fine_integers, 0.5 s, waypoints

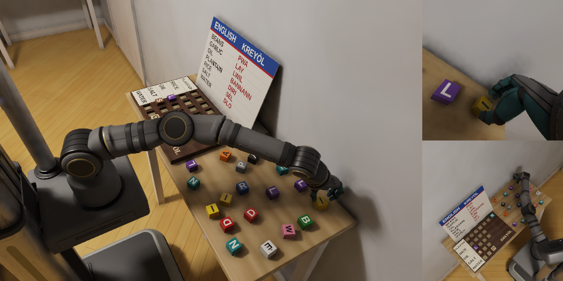R 622 -336 42, 0 0 -100, 96 -27 0, 36, tips 12 15 104, 18 64 105, 4 64 105. Base. Camera 102 -632 755, 34 64 -69, 88 -47 0
62191,-33563,4172,25040,18937,-50,3643,1245,1491,10420,1808,6427,10542,358,6360,10526,0,0,0

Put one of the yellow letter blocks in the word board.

62014,-33469,2572,25050,18930,-46,2393,1245,1991,10420,1806,5590,10544,360,5706,10526,3,-32,-13
